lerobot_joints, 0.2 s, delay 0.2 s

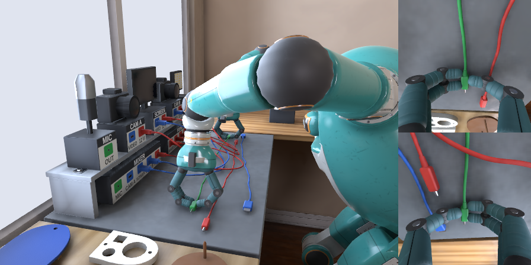R joints 121 70 -96 119 92 -82 75, 449 -212 1, -1 -19 -98, 100 -3 -1, 8, tips 0 -13 129, 12 12 130, -12 11 130. L joints 109 93 -89 124 86 -82 56, 432 343 1, 1 19 -98, -100 1 -1, 8, tips 0 14 129, 12 -12 129, -12 -11 130. Torso joints 358. Base. Camera 258 913 346, 26 -93 -27, -96 -27 -1
{"right_j1.pos": 121.1, "right_j2.pos": 70.2, "right_j3.pos": -96.0, "right_j4.pos": 119.1, "right_j5.pos": 92.1, "right_j6.pos": -82.2, "right_j7.pos": 75.4, "right_grip.pos": 6, "right_thumb_x.pos": 0.0, "right_thumb_y.pos": -12.9, "right_thumb_z.pos": 128.7, "right_index_x.pos": 11.5, "right_index_y.pos": 12.3, "right_index_z.pos": 129.6, "right_middle_x.pos": -11.5, "right_middle_y.pos": 11.5, "right_middle_z.pos": 130.4, "left_j1.pos": 109.4, "left_j2.pos": 92.8, "left_j3.pos": -88.7, "left_j4.pos": 123.9, "left_j5.pos": 86.5, "left_j6.pos": -81.9, "left_j7.pos": 56.0, "left_grip.pos": 6, "left_thumb_x.pos": 0.0, "left_thumb_y.pos": 13.5, "left_thumb_z.pos": 128.7, "left_index_x.pos": 11.5, "left_index_y.pos": -11.5, "left_index_z.pos": 129.3, "left_middle_x.pos": -11.5, "left_middle_y.pos": -11.0, "left_middle_z.pos": 129.6, "t1.pos": 357.6, "forward.pos": 0.0, "left.pos": 0.0, "turn_left.pos": 0.0}

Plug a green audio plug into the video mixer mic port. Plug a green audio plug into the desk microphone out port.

{"right_j1.pos": 123.0, "right_j2.pos": 71.2, "right_j3.pos": -94.5, "right_j4.pos": 119.4, "right_j5.pos": 94.5, "right_j6.pos": -84.4, "right_j7.pos": 74.6, "right_grip.pos": 0, "right_thumb_x.pos": 0.0, "right_thumb_y.pos": 6.3, "right_thumb_z.pos": 115.9, "right_index_x.pos": 11.5, "right_index_y.pos": -3.8, "right_index_z.pos": 120.7, "right_middle_x.pos": -11.5, "right_middle_y.pos": -5.5, "right_middle_z.pos": 120.4, "left_j1.pos": 111.3, "left_j2.pos": 93.8, "left_j3.pos": -86.9, "left_j4.pos": 124.1, "left_j5.pos": 89.0, "left_j6.pos": -84.7, "left_j7.pos": 55.1, "left_grip.pos": 0, "left_thumb_x.pos": 0.0, "left_thumb_y.pos": -7.5, "left_thumb_z.pos": 113.7, "left_index_x.pos": 11.5, "left_index_y.pos": 5.5, "left_index_z.pos": 119.3, "left_middle_x.pos": -11.5, "left_middle_y.pos": 5.2, "left_middle_z.pos": 119.3, "t1.pos": 357.7, "forward.pos": 0.0, "left.pos": 0.1, "turn_left.pos": 0.0}
